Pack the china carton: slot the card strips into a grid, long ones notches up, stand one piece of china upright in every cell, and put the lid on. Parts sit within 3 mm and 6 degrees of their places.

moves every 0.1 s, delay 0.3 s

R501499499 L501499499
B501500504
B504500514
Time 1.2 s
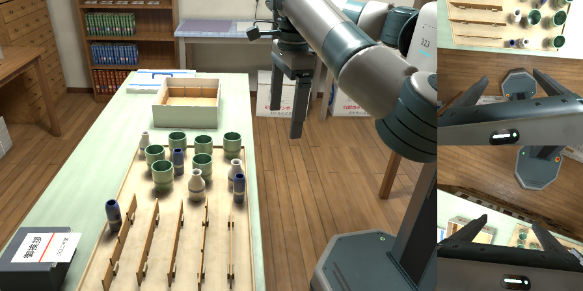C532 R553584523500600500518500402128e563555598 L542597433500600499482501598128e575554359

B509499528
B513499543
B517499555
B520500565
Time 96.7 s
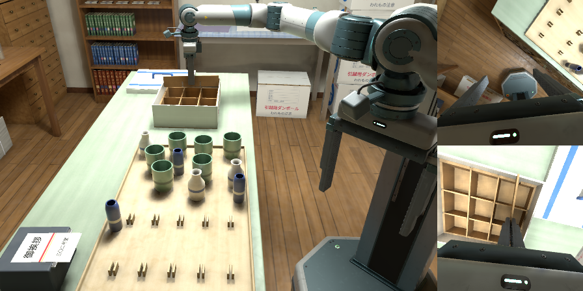C532 R476638591500600500497500600003e561571598 L562596360501600499432501573128e630554315

R501506500
R501506500
hold
hold
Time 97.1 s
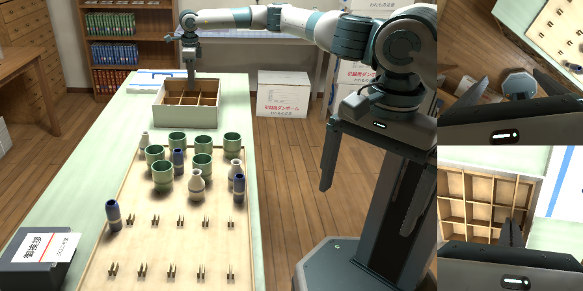C532 R476642591500600500504500600003e561572598 L562597360501600499432501573128e630554315

hold
R502502501
R502501501
R502500501
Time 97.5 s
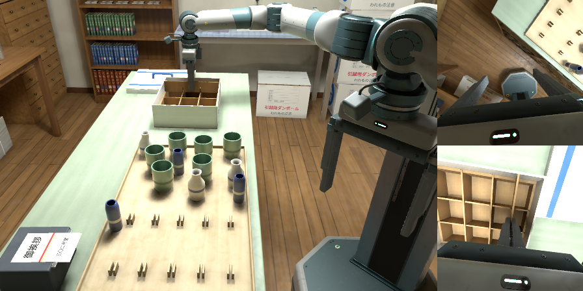C532 R476643591500600500505500600003e561572598 L562596360501600500432501573128e630554315

R502499502
hold
R502500501
R502502501
R502502500
hold
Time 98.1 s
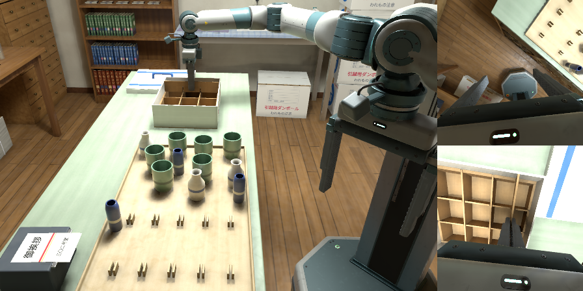C532 R476643591500600500504500600003e561572598 L562597360501600499432501573128e630554315

hold
hold
R501505500e497505499
R501510500
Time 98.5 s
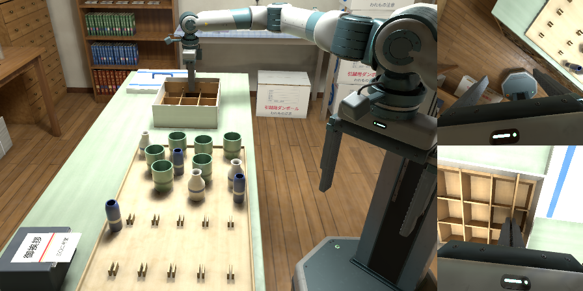C532 R476644591500600500505500600003e561572598 L562596360501600499432501573128e630554315

R501515500
R501516500
R501517499
R502517499
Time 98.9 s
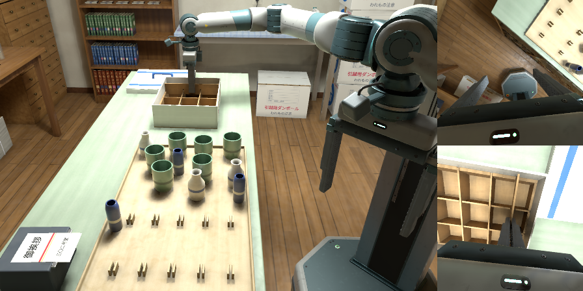C532 R476646591500600500504500600003e561573598 L562597360501600499432501573128e630554315

R501514499
R501511500
hold
hold
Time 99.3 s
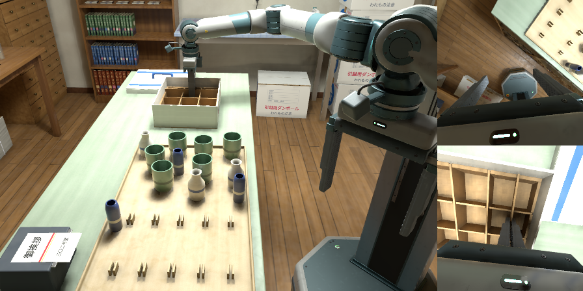C532 R476652591500600500504500600003e561574598 L562596360501600499432501573128e630554315

hold
R501499500500499500500
hold
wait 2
R502499500500500500515
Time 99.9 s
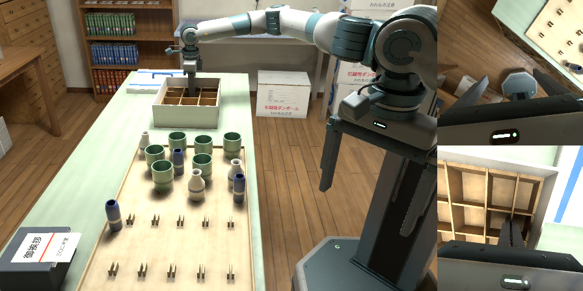C532 R476654591500600500504500600003e561574598 L562596360501600499432501573128e630554315

R502499500500500500510
hold
hold
hold
hold
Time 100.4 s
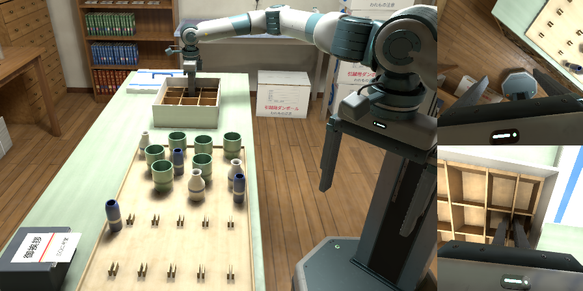C532 R476654591500600500504500600018e561574598 L562596360501600499432501573128e630554315

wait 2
R501490500e500500500
R501479500e500499500
R501465500e502495501
R501454500e499494500
R502448500
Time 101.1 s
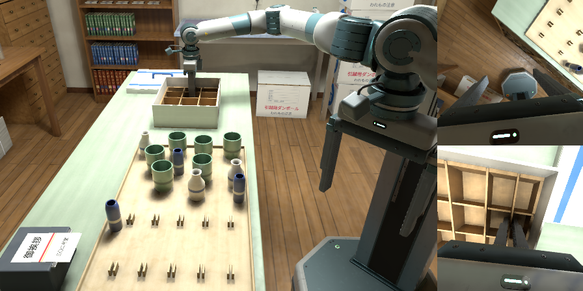C532 R476653591500600500504500600013e561574598 L562597360501600499432501573128e630554315

R501446496
R500455479500501500500
R497466459500503500500e487493496
R495480441500504500500e480497493
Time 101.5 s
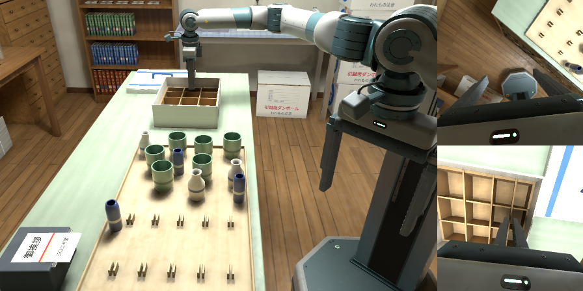C532 R476639591500600500504500600013e562573598 L562596360501600499432501573128e630554315

R495490432500505499500e477501491
R495496429500505499500
R495498429500506500540
R495499429500506500540
